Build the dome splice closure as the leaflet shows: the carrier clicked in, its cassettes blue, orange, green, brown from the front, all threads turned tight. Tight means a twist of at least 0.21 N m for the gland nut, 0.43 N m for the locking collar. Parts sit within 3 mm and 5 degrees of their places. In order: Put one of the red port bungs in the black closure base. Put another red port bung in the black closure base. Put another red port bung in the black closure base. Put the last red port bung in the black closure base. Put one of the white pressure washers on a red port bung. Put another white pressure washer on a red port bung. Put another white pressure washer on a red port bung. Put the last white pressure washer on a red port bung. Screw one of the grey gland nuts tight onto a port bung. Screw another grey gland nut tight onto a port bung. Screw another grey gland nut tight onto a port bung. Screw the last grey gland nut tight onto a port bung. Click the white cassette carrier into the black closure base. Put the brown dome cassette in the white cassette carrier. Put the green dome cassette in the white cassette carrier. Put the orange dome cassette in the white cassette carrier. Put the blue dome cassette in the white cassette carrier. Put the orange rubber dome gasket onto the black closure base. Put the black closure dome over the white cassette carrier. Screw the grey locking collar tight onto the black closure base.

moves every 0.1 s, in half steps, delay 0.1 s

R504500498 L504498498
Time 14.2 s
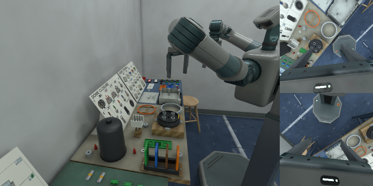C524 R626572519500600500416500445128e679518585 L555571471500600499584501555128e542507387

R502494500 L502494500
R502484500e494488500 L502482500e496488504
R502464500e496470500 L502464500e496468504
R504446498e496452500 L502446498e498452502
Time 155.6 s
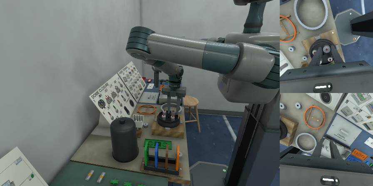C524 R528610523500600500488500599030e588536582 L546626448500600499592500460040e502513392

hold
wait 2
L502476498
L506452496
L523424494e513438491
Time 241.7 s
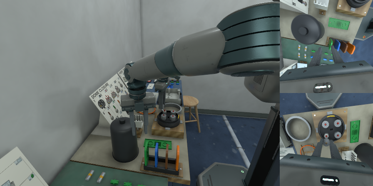C524 R532617452499600500460500408029e570539528 L496603376501600500599500514040e547507315

R514520497
hold
hold
hold
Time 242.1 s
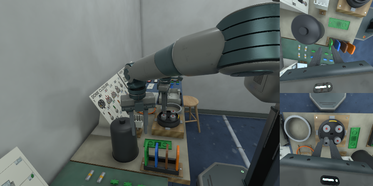C524 R533619451500600500465500406029e570540528 L496603376501600500599500514040e547507315

hold
R504504500
R506512500
R506518500
R506520500
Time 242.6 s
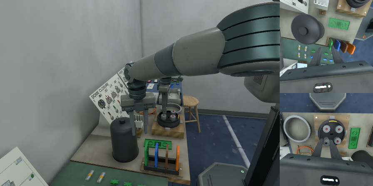C524 R534621451500600500465500406029e570541528 L496603376500600500599500514040e547507315

R504516500
R502512502
R502512502
R502514504500500500500
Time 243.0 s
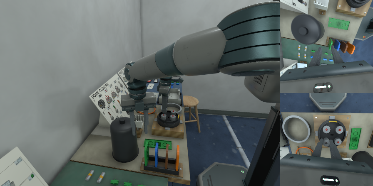C524 R534622451500600500465500406029e570542527 L496603376500600500599500514040e547507315

R500514502
hold
R500514498
hold
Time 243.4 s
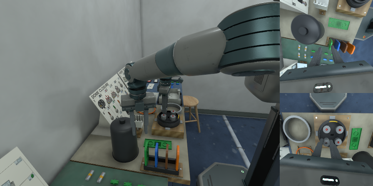C524 R534622451501600501465501406029e570542527 L496603376500600500599500514040e547507315

R502512496
R504512498
R506512498
R506514500
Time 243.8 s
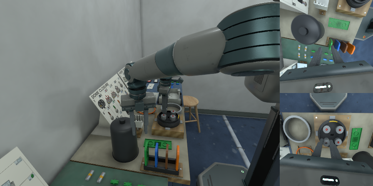C524 R534622451500600501465501406029e570542527 L496603376500600500599500514040e547507315

R504514502
hold
R500502506
hold
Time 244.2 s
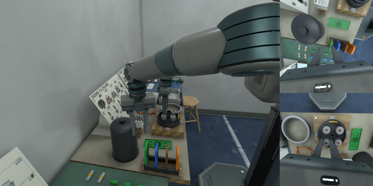C524 R534624451500600500465500406029e570543527 L496603376500600500599500514040e547507315

R500504504
R500506500
hold
hold
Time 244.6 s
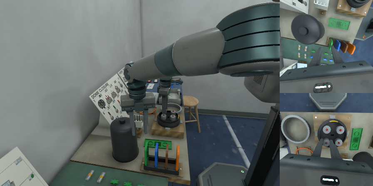C524 R534625451500600500465500406029e570544527 L496603376501600500599500514040e547507315

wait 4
R504498498
hold
hold
R504500500
R504502500500506500500e498500496
R504504500500544500500e498502496
